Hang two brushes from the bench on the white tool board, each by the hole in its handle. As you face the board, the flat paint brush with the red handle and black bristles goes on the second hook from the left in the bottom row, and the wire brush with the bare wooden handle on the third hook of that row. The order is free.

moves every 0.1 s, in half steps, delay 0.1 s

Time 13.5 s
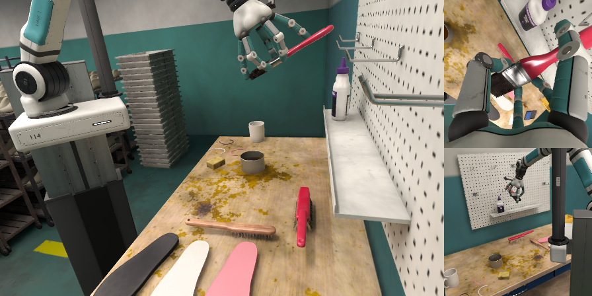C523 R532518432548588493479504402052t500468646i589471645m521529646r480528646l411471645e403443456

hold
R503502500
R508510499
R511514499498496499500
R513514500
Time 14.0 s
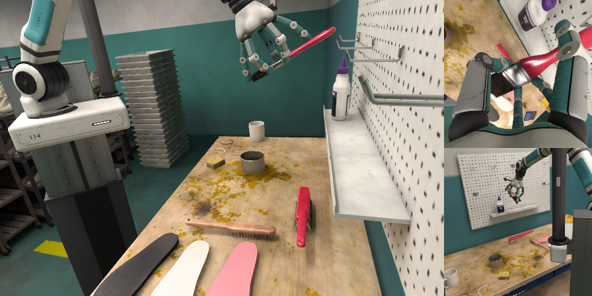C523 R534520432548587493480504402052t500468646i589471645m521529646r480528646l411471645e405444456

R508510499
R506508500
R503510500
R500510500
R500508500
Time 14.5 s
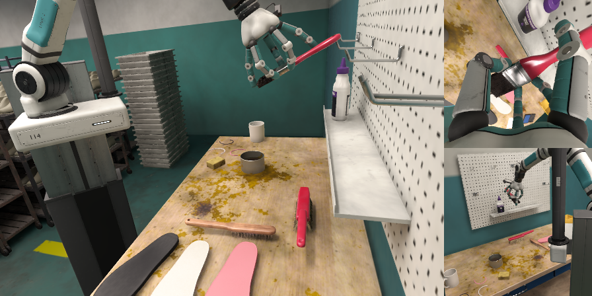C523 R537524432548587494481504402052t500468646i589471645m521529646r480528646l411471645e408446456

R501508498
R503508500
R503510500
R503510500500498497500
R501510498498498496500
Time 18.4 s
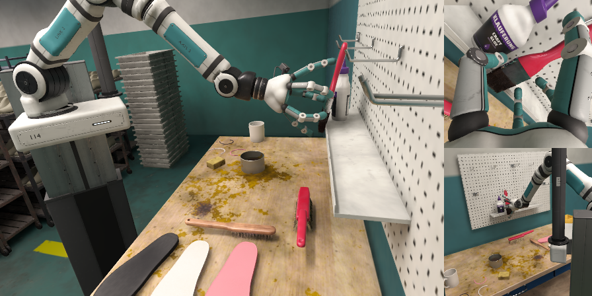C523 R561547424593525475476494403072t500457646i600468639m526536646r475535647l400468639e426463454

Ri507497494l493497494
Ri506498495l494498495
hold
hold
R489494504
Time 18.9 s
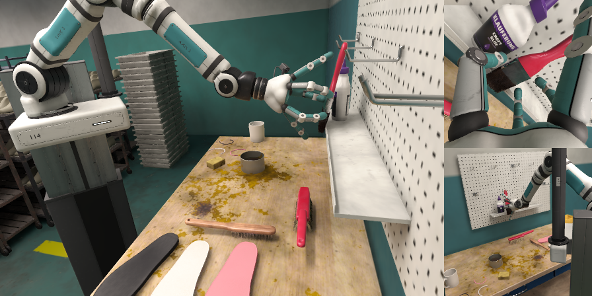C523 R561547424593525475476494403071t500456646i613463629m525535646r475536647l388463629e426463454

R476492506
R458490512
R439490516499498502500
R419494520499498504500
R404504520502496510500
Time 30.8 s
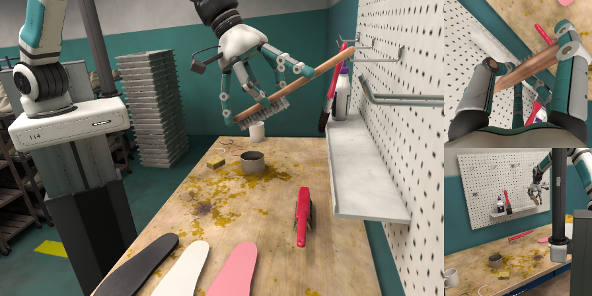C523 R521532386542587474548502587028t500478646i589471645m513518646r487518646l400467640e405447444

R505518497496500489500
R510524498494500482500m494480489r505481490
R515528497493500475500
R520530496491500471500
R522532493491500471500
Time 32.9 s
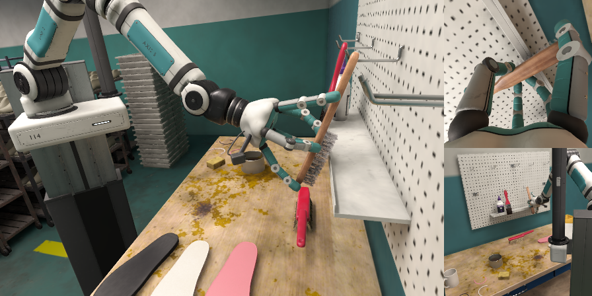C523 R540552373585535461540504592028t500478646i589471645m513518646r487518646l400467640e419462433

Rt500499500m500501500r500501500
hold
Rm501501500r499501500
Rt500500499
Rt500498500m502502500r497502500
Rt500493500i508498496m505505500r495505500l496499497
Rt500490500i515495491m506508500r494508500l492497493
Rt500493499i516495490m504506500r496506500
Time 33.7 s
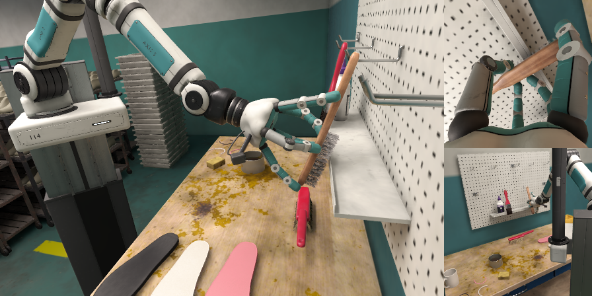C523 R540552373585535461540504592038t500473647i591470644m516522646r484521646l399467640e419462433

Rt500497500i514495490l494498495
Ri509497493
R494496500i506498495
R489494504l491497492
R482492508
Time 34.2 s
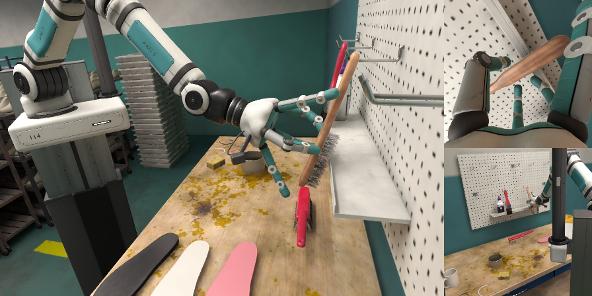C523 R540552373585535461540504592052t500466647i611464631m520527646r480527646l395466636e418462433

R470486514i501500499
R457480519l498499498
R441474526
R430470532500502500500
R423466534
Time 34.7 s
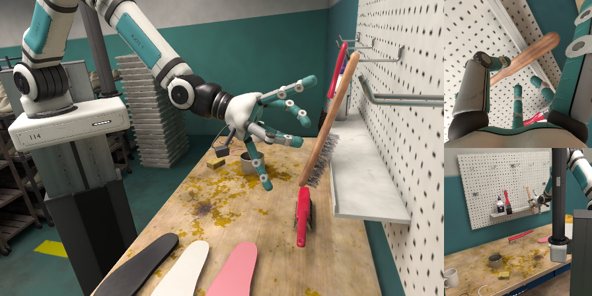C523 R531548377585535461540504592052t500466647i612464629m520527646r480527646l387463629e413455436

R426468534
R437474527
R452480522
R467486514
R479490509
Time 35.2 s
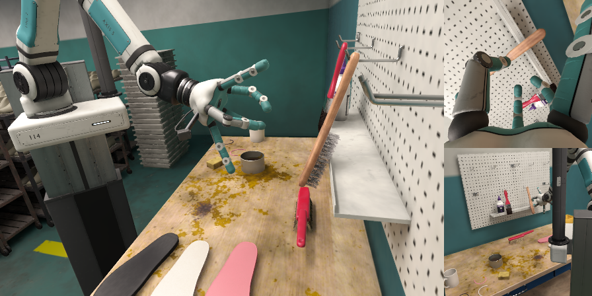C523 R513541385585535461541504591052t500466647i613464629m520527646r480527646l387463629e400444443

R489494504
R495496503
hold
hold
hold
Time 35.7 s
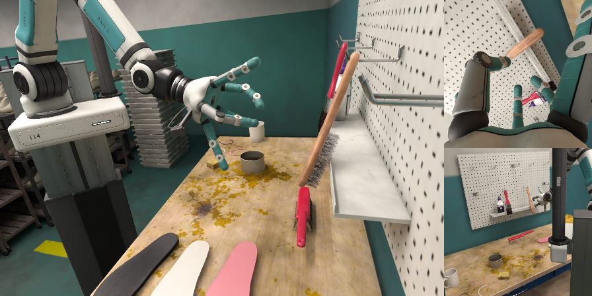C523 R511540386585535461540504591052t500466647i613464629m520527646r480527646l387463629e398442444

hold
hold
hold
hold
hold
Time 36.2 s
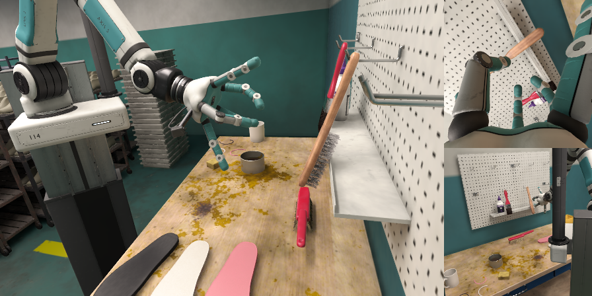C523 R511540386585535461540504591052t500466647i613464629m520527646r480527646l387463629e398442444

done
